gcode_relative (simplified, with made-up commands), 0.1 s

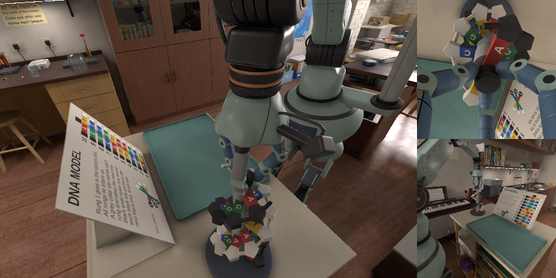R 568 153 275, 0 0 -100, 82 -57 0, 22, tips 0 -18 146, 17 10 146, -17 10 145. Base. Camera 754 290 520, -51 -62 -60, -75 66 -5

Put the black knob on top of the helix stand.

G91 G1 X0.6 Y-1.0 Z-0.3 A0.4 B-0.3 C-11.8 S7.0
